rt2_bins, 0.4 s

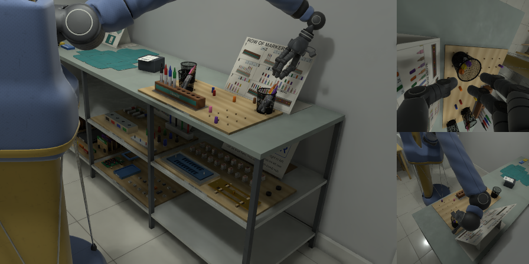R 323 -1035 984, -4 48 -88, -61 68 40, 32, tips 0 -22 176, 15 45 178, -15 21 178. Base. Camera -1261 -479 1462, 90 -11 -43, -11 -99 4

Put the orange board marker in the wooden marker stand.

0 125 126 120 129 129 126 201 128 128 128 128 128 128 128 128 128 128 128 128
